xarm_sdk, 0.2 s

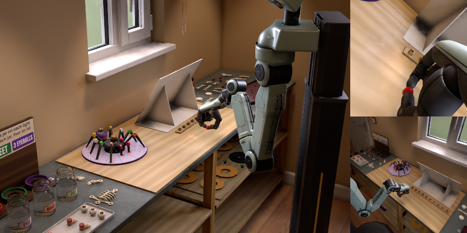R 327 -302 55, 1 -5 -100, 90 -44 3, 3, tips 22 39 128, 24 69 131, 8 54 76, -14 52 67. Base. Camera 281 1857 979, 9 -92 -37, -100 -10 1
arm.set_servo_cartesian([327.4, -301.5, 55.3, 178.3, 2.5, 63.9])
arm.set_gripper_position(22)
arm.move_thumb(22.3, 39.4, 128.0)
arm.move_index(24.3, 69.3, 130.8)
arm.move_middle(8.2, 53.8, 75.9)
arm.move_ring(-13.9, 51.6, 67.0)
base.move(0.0, 0.0, 0.0)

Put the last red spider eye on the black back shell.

arm.set_servo_cartesian([371.7, -265.6, 64.2, 176.7, 3.4, 68.8])
arm.set_gripper_position(0)
arm.move_thumb(23.1, 45.1, 125.9)
arm.move_index(24.9, 63.7, 128.0)
arm.move_middle(8.3, 53.0, 76.6)
arm.move_ring(-13.9, 51.7, 66.9)
